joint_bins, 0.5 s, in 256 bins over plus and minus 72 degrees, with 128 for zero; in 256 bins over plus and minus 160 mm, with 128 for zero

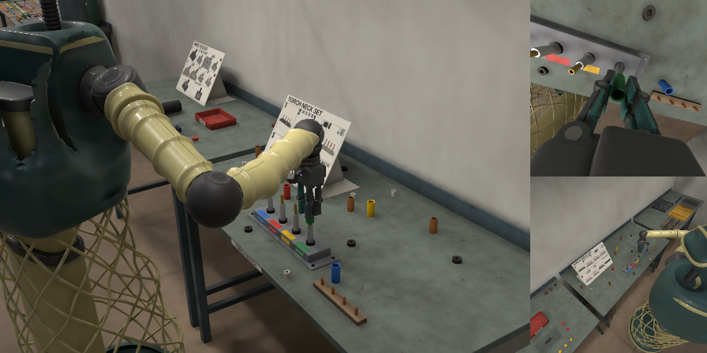R joints 114 117 56 127 74 87 -142, 362 -618 156, 0 0 -100, -40 -92 0, 22. Torso joints 827. Base. Camera -858 -1429 957, 71 56 -43, 60 -80 -5

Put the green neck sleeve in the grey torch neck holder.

129 128 124 127 126 126 128 31 128 128 128 128
